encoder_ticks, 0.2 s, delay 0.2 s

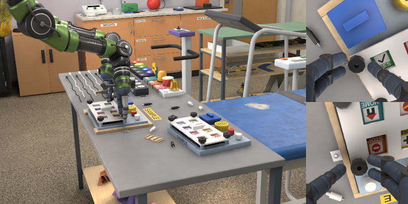R joints -18 23 50 -31 -89 -60, 549 -120 866, 1 9 -100, 12 99 9, 31, tips 0 -25 145, 12 23 147, -12 24 147. L joints -7 23 50 30 -90 58, 547 117 866, 5 8 -100, -56 -82 -10, 31, tips 0 25 146, 12 -24 147, -12 -24 146. Torso joints 823. Base. Camera 196 -1605 1387, 29 91 -30, 95 -31 -3
1848,2309,2612,1695,1037,1363,31,0,-25,145,12,23,147,-12,24,147,1964,2309,2613,2392,1025,2713,31,0,25,146,12,-24,147,-12,-24,146,823,0,0,2048

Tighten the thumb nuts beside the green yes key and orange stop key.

1852,2200,2771,1669,1359,794,31,0,-25,145,12,23,147,-12,23,146,1965,2205,2762,2436,1340,3264,31,0,25,145,12,-23,147,-12,-25,146,823,0,0,2048
